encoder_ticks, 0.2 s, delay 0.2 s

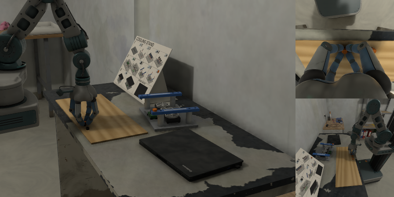R joints -64 89 29 135 0 16 -64, 378 35 32, 0 0 -100, 78 63 0, 17, tips 0 -18 157, 18 0 157, 0 18 157, -18 0 157. Torso joints 578. Base. Camera -232 -1392 641, 52 80 -32, 84 -54 1
1322,3059,2383,3585,2048,2227,1320,17,0,-18,157,18,0,157,0,18,157,-18,0,157,578,0,0,2048

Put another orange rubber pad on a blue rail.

1322,3058,2383,3585,2048,2227,1320,0,0,-9,154,6,0,152,0,6,152,-5,0,152,578,0,0,2048
